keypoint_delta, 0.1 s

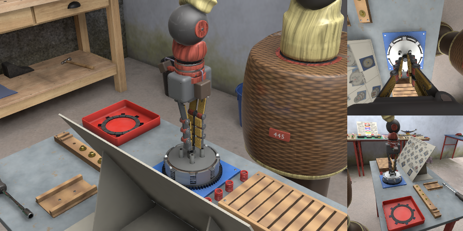R 23 522 814, 1 100 0, 70 -1 71, 13. Camera 620, -2 49 87, 100 3 0

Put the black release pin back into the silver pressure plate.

R501502500503501503495501495
